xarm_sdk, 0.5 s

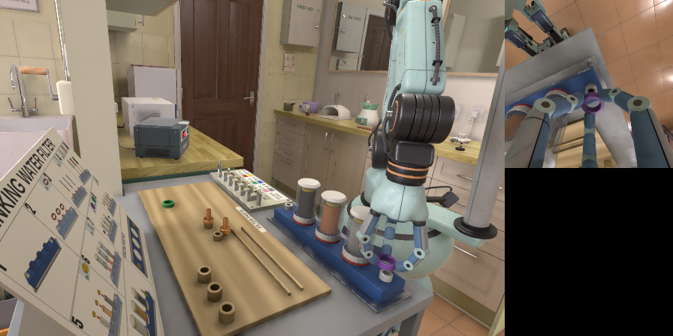R 271 222 83, 0 0 -100, 82 57 0, 27, tips 0 -16 146, 23 12 147, -19 13 146. Base. Camera 719 475 382, -49 -82 -31, -87 50 6
arm.set_servo_cartesian([271.3, 222.2, 82.7, -179.8, -0.2, 124.8])
arm.set_gripper_position(163)
arm.move_thumb(0.0, -16.2, 146.3)
arm.move_index(22.9, 11.5, 146.6)
arm.move_middle(-19.5, 12.6, 146.1)
base.move(0.0, 0.0, 0.0)

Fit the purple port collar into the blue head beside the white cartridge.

arm.set_servo_cartesian([266.4, 223.3, 74.0, -178.2, 2.3, 124.9])
arm.set_gripper_position(74)
arm.move_thumb(0.0, -9.1, 143.3)
arm.move_index(10.0, 5.5, 140.7)
arm.move_middle(-9.4, 7.6, 142.1)
base.move(0.1, 0.0, 0.0)
